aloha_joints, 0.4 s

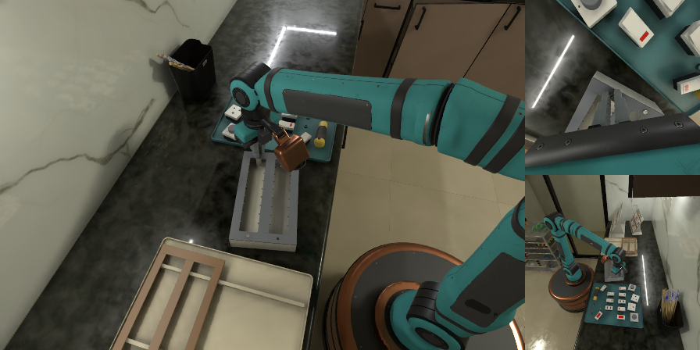R joints 35 4 104 0 72 -166, 573 -356 63, 0 0 -100, -75 -66 0, 8. Base. Camera 513 157 692, 6 -57 -82, -100 -6 -3
[0.607, 0.068, 1.816, -0.002, 1.259, -2.894, 0.08, 0.000, 0.000, 0.000]

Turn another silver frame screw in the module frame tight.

[0.606, 0.066, 1.817, -0.003, 1.253, -2.707, 0.00, 0.000, 0.000, 0.000]
